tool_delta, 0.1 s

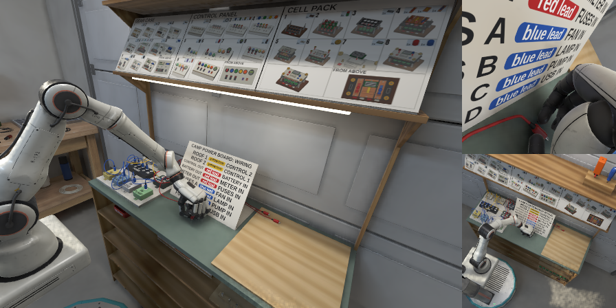R -131 661 742, -4 96 -27, 99 -1 -17, 7, tips 24 46 155, 25 87 156, 9 62 105, -14 57 94, -30 56 85. Base. Camera 662, 3 40 91, 100 -6 0

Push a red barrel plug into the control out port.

R500499501500500500494t500504500i500495500m500500499r500500500l500501500 B500500500
